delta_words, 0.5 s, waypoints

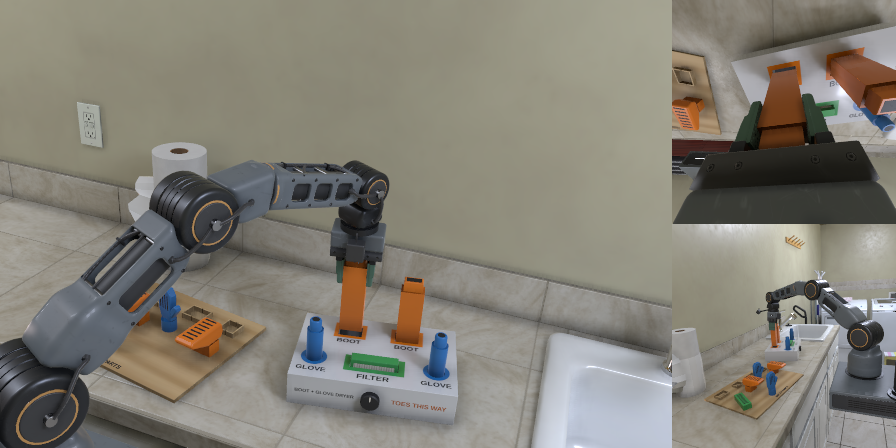R 73 618 1097, 1 100 8, 99 0 -15, 43. Base. Camera 809, 3 42 90, 100 -6 0

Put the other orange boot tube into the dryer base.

R left 1 down 8 away 1 tipright 1 close 12 B500500500
